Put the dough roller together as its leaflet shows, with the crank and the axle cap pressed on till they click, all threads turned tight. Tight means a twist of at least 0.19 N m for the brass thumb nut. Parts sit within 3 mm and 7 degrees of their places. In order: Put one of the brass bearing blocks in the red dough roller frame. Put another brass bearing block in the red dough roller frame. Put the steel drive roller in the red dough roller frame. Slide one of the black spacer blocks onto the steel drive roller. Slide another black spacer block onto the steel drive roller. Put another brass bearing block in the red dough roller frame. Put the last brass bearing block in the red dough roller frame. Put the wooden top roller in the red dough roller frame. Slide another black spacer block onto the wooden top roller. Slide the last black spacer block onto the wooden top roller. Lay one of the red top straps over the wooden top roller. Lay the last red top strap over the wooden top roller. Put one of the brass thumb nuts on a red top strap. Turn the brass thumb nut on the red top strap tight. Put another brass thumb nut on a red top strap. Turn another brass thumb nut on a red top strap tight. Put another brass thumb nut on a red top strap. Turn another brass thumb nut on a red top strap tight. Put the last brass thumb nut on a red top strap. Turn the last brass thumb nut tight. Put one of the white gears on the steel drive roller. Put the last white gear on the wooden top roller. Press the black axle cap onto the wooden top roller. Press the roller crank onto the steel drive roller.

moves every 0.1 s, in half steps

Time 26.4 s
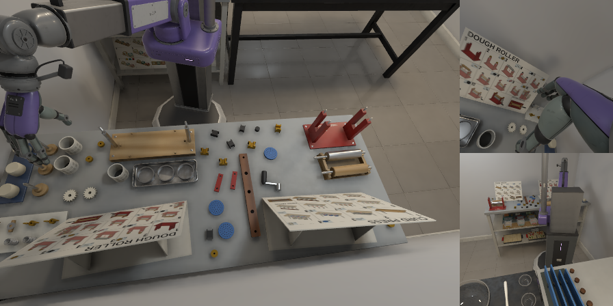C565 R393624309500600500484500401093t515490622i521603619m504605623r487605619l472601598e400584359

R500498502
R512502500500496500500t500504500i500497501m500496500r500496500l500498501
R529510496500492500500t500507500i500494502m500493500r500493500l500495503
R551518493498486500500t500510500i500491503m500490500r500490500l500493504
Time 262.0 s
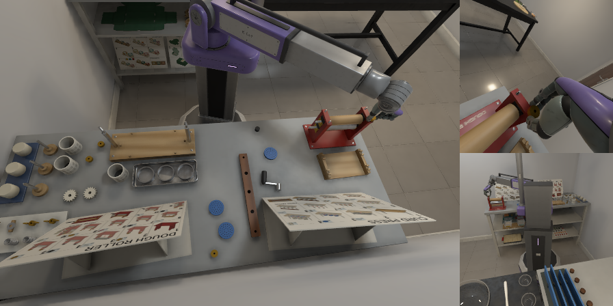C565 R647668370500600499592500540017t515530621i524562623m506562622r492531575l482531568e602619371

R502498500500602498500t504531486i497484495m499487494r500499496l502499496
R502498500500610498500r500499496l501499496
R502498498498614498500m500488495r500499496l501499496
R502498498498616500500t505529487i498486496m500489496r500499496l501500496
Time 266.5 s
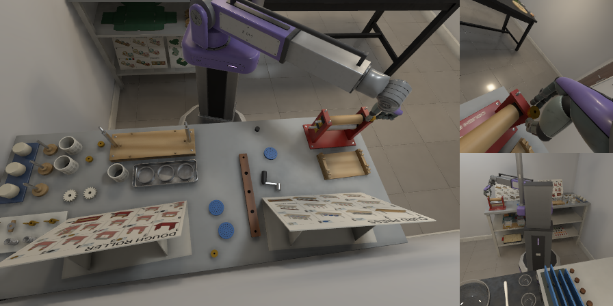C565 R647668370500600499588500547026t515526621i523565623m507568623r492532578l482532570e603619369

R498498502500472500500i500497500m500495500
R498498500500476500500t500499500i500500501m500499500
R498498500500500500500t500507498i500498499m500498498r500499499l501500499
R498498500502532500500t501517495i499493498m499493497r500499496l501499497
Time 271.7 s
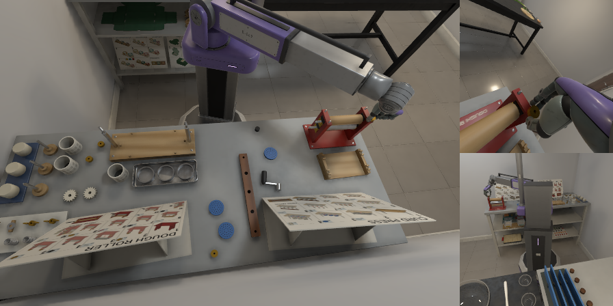C565 R646668370501600500583500555021t515529623i524564623m506565623r491531579l482532571e605619367

R500498502500500500500t500508497i499496499m500498499r500500498l500500499
R500498502500532500500t501516494i499493498m500494497r500499496l501500497
R500498500500564500500t502522491i498490497m500491496l502499496
R500498500500586500500t503525489i498489497m499489495r500499496l502500496
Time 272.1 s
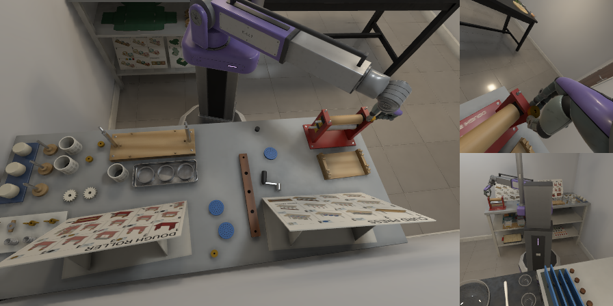C565 R646668370500600500592500539017t515531622i524561622m506564622r492531576l482531568e602619371

R500498500500602500500t504528487i498487496m499488495r500499496l502499496
R500498500498610500500t504529487m499488495r500499496l501499496
R500496498498614498500t504527487r500499496l501499496
R500496498498614498500t503526488m500489495r500499496l501499496
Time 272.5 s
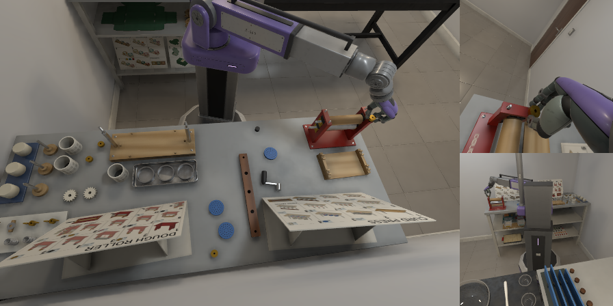C565 R646668370499600501594501465015t515532621i524561622m505563622r492529572l484530562e598619389

R500496498498614498500t503523490i497489497m501491496r500499496
R500496498498614500500t503520492i498491497m501493497r500499496l500500498
R501496496496614499500t503517493i498492498m500494498r500499496
R499496496496616501500t503515494i498493498m500495498r500500496l500501499
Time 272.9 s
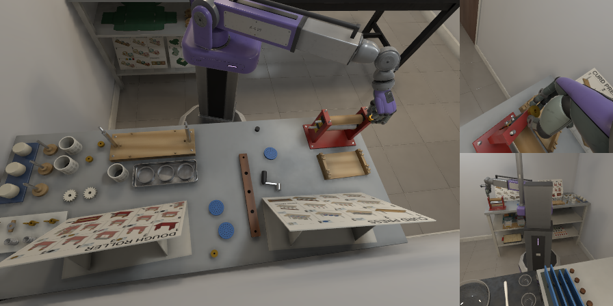C565 R647668370500600501548501412016t515532621i524562622m506564622r492528568l484530559e609619404

R497496495498616502500l500501499
R497496495498614502500t502515495r500500497l500501499
R497496495500616502500t503521492i498490497m500492497r500500497
R496496497500612502500t503525489i498488496m500490496
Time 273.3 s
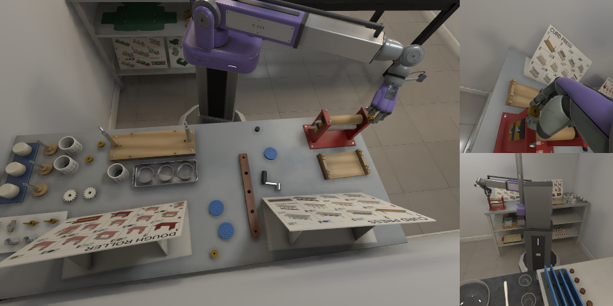C565 R647668370501600500459501409017t515531621i523562622m506563622r492528565l483531557e630619405

R494496497500596502500t503526488r500501498
R494496497500572502500t504528488i498487496m499489495
R494496497500540502500i498486496m499488495
Rt504529487
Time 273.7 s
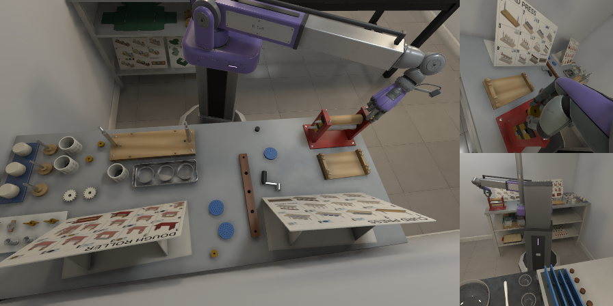C565 R646668369501600500420500440016t515531621i524561622m506563621r492529564l483531556e642619398

Rt504526489i497488497m500490497
Rt503523490i497490497m500493497
Rt503520493i498492498m500494498
R496496497500498500500t501511497i499496499m500497499
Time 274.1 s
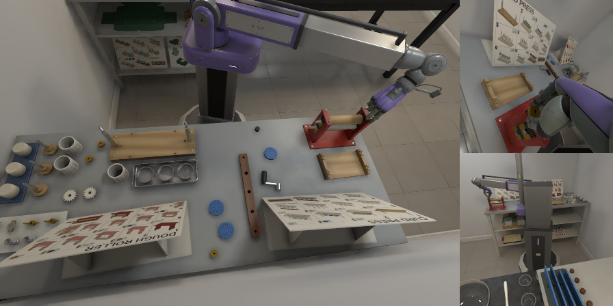C565 R646668369500600500419500442016t515531622i524561622m505562622r492529564l483531556e643619398

R496496497500492500500t500501500i501500500m500499500r500499500
R496496497500476500500t500500499m500500499r500499500
R496498497500456500500t500500499i500501500m500501499r500500499
R498498500500432500500m500501500r500501500
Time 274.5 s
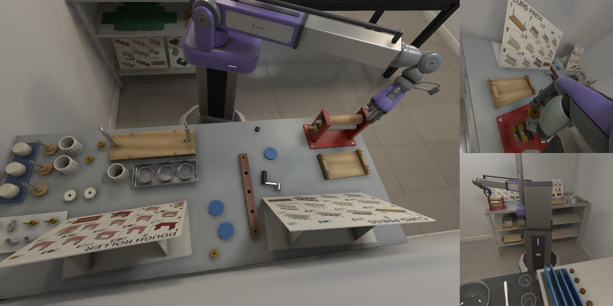C565 R646668369500600500430500429020t516527622i525561623m505563622r492528564l483531557e639619401

R498498500500406500500t499501499i500502500m500502500
R498498500498390498500t499497499i500505500m500505500
R498498500498384498500t499497500i500506500m500505501r499500503l500500502
R498496502498384498500m501503501r499499506l500500509
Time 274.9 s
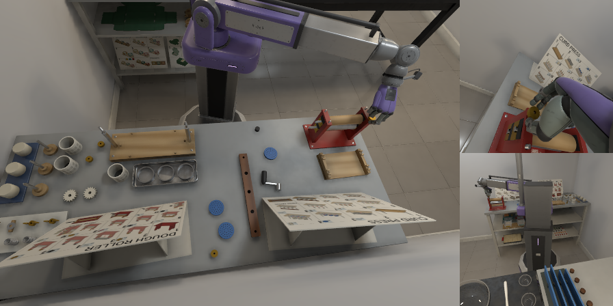C565 R647668369500600500495500400027t515525621i524566623m505568622r492529566l483531557e621619406

R500496502498386498500t500500501r499501509l500500506
R498498502500386498500i499502500m501501500l500501509
R498498502500386498500t500501500m500501500r500502505
R498498500500386498500r500501503l500501505
